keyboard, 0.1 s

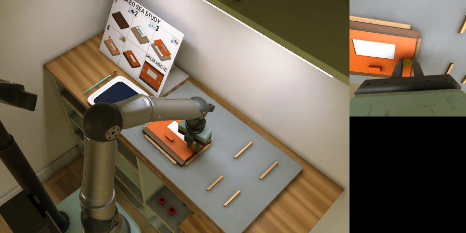R 69 1145 742, 0 100 0, 83 0 -56, 25. Base. Camera 1203, 0 79 61, 100 0 0

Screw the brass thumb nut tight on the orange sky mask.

> e12 x25
